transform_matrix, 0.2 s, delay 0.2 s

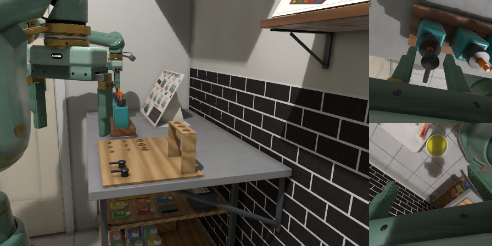R 386 -313 257, -1 0 -100, -94 34 0, 110. L 295 692 204, 1 0 -100, 26 -97 0, 44. Base. Camera 536 -784 375, 6 97 -23, 100 -6 3
right matrix: -0.342 -0.940 -0.007 0.386 -0.940 0.342 -0.005 -0.313 0.007 0.005 -1.000 0.257; gripper: 0.110
left matrix: 0.966 0.257 0.011 0.295 0.257 -0.966 0.001 0.692 0.011 0.002 -1.000 0.204; gripper: 0.044
base: 0.000 0.000 0.000

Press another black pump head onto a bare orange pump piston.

right matrix: -0.342 -0.940 -0.006 0.385 -0.940 0.342 -0.004 -0.314 0.006 0.004 -1.000 0.257
left matrix: 0.967 0.255 0.014 0.295 0.255 -0.967 0.002 0.690 0.014 0.001 -1.000 0.221
